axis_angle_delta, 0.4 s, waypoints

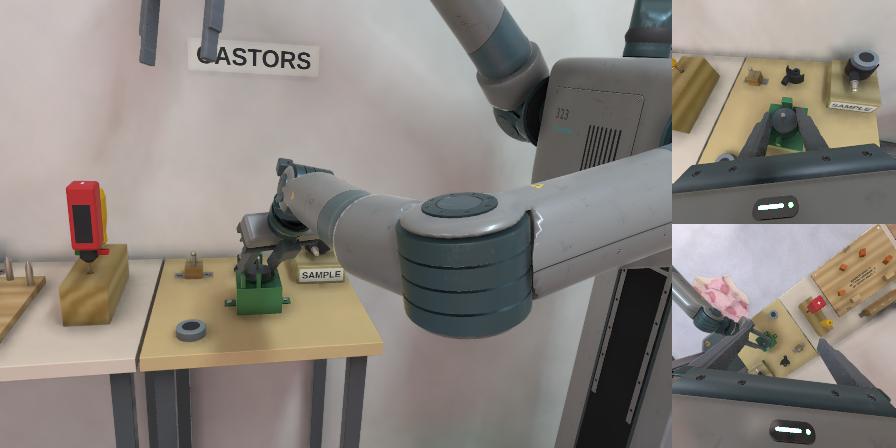R 738 -202 428, 10 24 -97, 71 -70 -10, 128. L 609 -180 75, 20 -67 -71, -96 -29 0, 45. Base. Camera 683 663 437, -23 -92 -31, -97 23 6

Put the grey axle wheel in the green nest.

right position: 0.0 0.0 0.0
left position: 0.0 0.0 -0.1; rotation: 0.76 0.64 0.09 0.2; gripper: 6.7
base: 0.0 0.0 0.0
